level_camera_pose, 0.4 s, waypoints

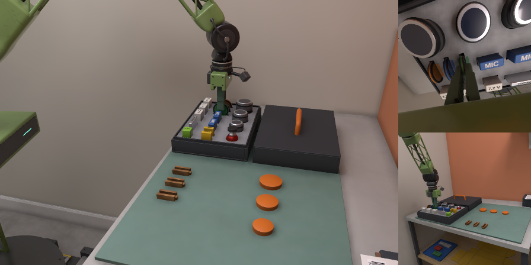R 68 444 1070, 0 100 0, -27 0 -96, 7. Base. Camera 1332, 0 44 90, 100 1 0
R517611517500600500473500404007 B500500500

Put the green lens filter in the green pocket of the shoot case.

R517614517500600500473500404001
